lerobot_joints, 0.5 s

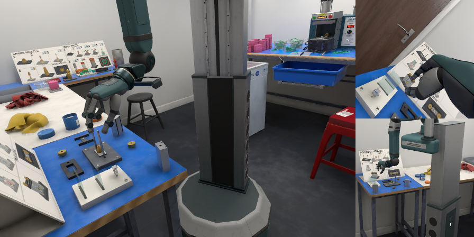R joints 11 87 94 -66 -1, 618 -91 939, 45 -10 -89, 87 -15 46, 13, tips 15 27 124, 16 67 126, 7 44 74. Torso joints 965. Base. Camera 969 345 1164, -80 -46 -39, -46 88 -10
{"j1.pos": 10.7, "j2.pos": 87.4, "j3.pos": 94.1, "j4.pos": -65.9, "j5.pos": -1.2, "grip.pos": 13, "thumb_x.pos": 15.2, "thumb_y.pos": 27.4, "thumb_z.pos": 124.2, "index_x.pos": 15.6, "index_y.pos": 66.9, "index_z.pos": 125.7, "middle_x.pos": 6.6, "middle_y.pos": 43.6, "middle_z.pos": 73.9, "t1.pos": 965.3, "forward.pos": 0.0, "left.pos": 0.0, "turn_left.pos": 0.0}

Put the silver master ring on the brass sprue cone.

{"j1.pos": 6.2, "j2.pos": 88.7, "j3.pos": 78.5, "j4.pos": -26.9, "j5.pos": -0.3, "grip.pos": 13, "thumb_x.pos": 15.4, "thumb_y.pos": 27.4, "thumb_z.pos": 124.9, "index_x.pos": 15.6, "index_y.pos": 66.7, "index_z.pos": 125.7, "middle_x.pos": 6.5, "middle_y.pos": 43.7, "middle_z.pos": 74.0, "t1.pos": 965.3, "forward.pos": 0.0, "left.pos": 0.0, "turn_left.pos": 0.0}
